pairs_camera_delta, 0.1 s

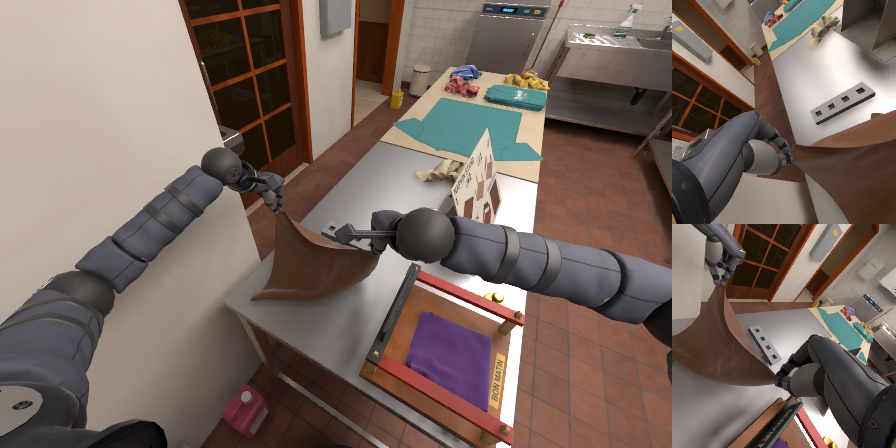R 83 54 574, -8 62 78, -3 -78 62, 0, tips 14 41 125, 17 51 126, 6 45 62, -10 43 56, -22 42 51. L -156 -39 724, 4 70 72, -41 66 -63, 0, tips 15 -41 125, 17 -53 126, 7 -45 63, -10 -43 56, -22 -42 51. Base. Head 14 45. Camera 696, 0 -71 -71

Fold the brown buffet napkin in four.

R: position x=-4 y=-10 z=-22 rotation rx=-1.0 ry=-1.4 rz=+0.0 thumb thumb_x=+1 thumb_y=+14 thumb_z=-5 index index_x=+2 index_y=-13 index_z=-5 middle middle_x=+0 middle_y=+0 middle_z=+0 ring ring_x=+0 ring_y=+0 ring_z=+0 little little_x=+1 little_y=-1 little_z=+0 | L: position x=-13 y=-17 z=-31 rotation rx=+0.0 ry=+3.5 rz=+2.1 grip=+1 thumb thumb_x=+2 thumb_y=-12 thumb_z=-5 index index_x=+2 index_y=+12 index_z=-5 middle middle_x=+0 middle_y=+1 middle_z=+0 ring ring_x=+0 ring_y=+0 ring_z=+0 little little_x=+1 little_y=+1 little_z=+0 | base forward=+0 left=+0 turn_left=+0.0
